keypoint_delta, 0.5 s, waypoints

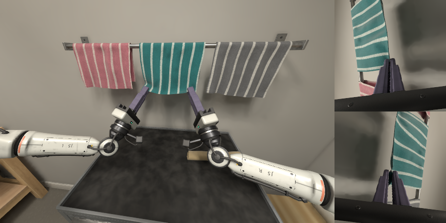R 97 143 447, -25 -56 79, -7 -80 -60, 9. L -93 145 470, 43 -56 71, 7 80 59, 2. Base. Head 15 28. Camera 1399, 0 47 88, 100 0 0

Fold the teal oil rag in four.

R499481466502572525504571546 L493480466503578530504563541 B500500500
